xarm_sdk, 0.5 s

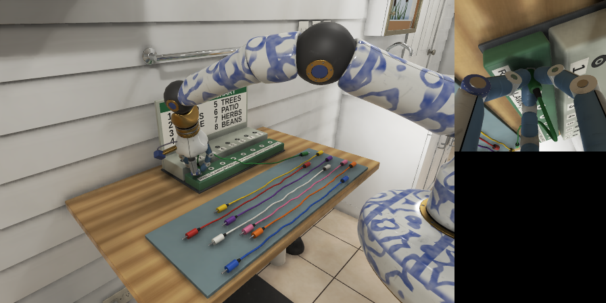R 604 297 54, 25 -26 -93, 78 -51 35, 7, tips 0 -8 144, 11 7 146, -12 6 146. Base. Camera -53 631 446, 76 -50 -42, -56 -83 -1
arm.set_servo_cartesian([603.8, 297.0, 54.0, 159.5, 4.3, 55.1])
arm.set_gripper_position(42)
arm.move_thumb(0.0, -8.2, 144.3)
arm.move_index(10.6, 7.3, 146.2)
arm.move_middle(-12.2, 5.9, 145.8)
base.move(0.0, 0.0, 0.0)

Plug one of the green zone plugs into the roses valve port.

arm.set_servo_cartesian([604.6, 297.1, 55.2, 159.8, 4.5, 55.1])
arm.set_gripper_position(0)
arm.move_thumb(0.0, -6.5, 142.9)
arm.move_index(7.1, 4.8, 144.3)
arm.move_middle(-9.2, 4.1, 144.4)
base.move(0.0, -0.1, 0.0)
